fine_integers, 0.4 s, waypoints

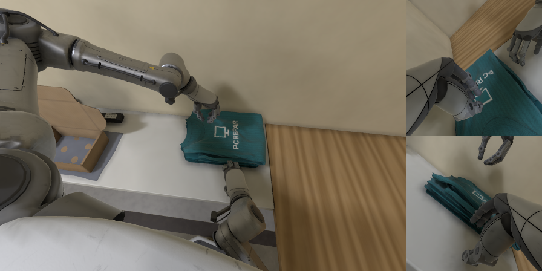R 415 35 43, 36 14 -92, 85 35 39, 58, tips 13 14 134, 25 88 136, 6 88 135, -11 89 131. L 565 179 187, 8 3 -100, -24 97 1, 10, tips 17 -38 134, 24 -65 136, 7 -64 135, -11 -65 132. Base. Head 20 53. Camera 124 28 693, 57 21 -80, 35 -94 0
41546,3507,4307,16039,23912,4774,5834,1251,1358,13399,2487,8812,13575,630,8811,13531,-1148,8866,13138,56460,17875,18674,-3647,30402,288,982,1659,-3833,13354,2444,-6452,13560,651,-6419,13494,-1120,-6462,13151,0,0,0,3533,9206

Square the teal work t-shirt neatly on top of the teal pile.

41894,4288,4172,16567,23423,4706,5863,1239,1354,13398,2484,8833,13575,626,8819,13527,-1143,8886,13139,53018,17369,14042,-3636,30446,225,1030,1623,-3789,13403,2462,-6514,13505,651,-6409,13519,-1122,-6496,13151,6,-11,-5,3557,9204
